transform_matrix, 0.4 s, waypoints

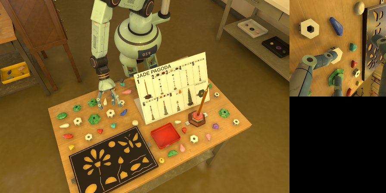R 338 -375 61, 61 -5 -79, 58 -65 49, 85, tips 0 -10 147, 66 39 147, -56 33 147. Base. Camera 1043 -511 1029, -55 26 -79, 45 89 -2
matrix: 0.534 0.584 0.612 0.338 0.762 -0.646 -0.049 -0.375 0.366 0.492 -0.790 0.061; gripper: 0.085; thumb: 0.000 -0.010 0.147; index: 0.066 0.039 0.147; middle: -0.056 0.033 0.147
base: 0.000 0.000 0.000

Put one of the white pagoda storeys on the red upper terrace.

matrix: 0.542 0.578 0.610 0.365 0.757 -0.651 -0.056 -0.378 0.365 0.492 -0.790 0.022; index: 0.067 0.039 0.147; middle: -0.057 0.034 0.147
